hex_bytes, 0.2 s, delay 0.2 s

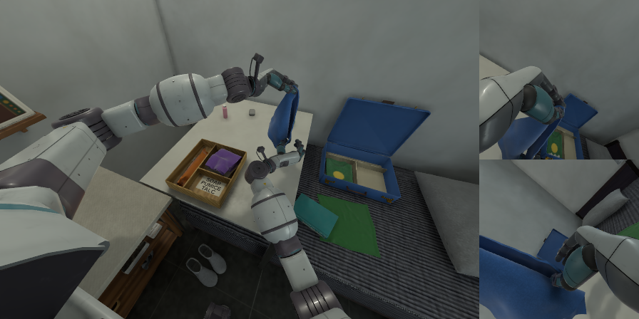R 244 517 563, 31 7 95, 95 -1 -31, 32, tips 22 32 154, 29 84 155, 6 84 154. L 205 283 618, 94 34 -4, -4 0 -100, 0, tips 18 -48 153, 30 -63 154, 4 -63 156. Base. Head 22 49. Camera 690, 0 75 66, 100 0 0

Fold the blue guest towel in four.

800800800800800800BBA800800800800800800800800800800800800800800800FFF800800800800800800800800800800800800800800
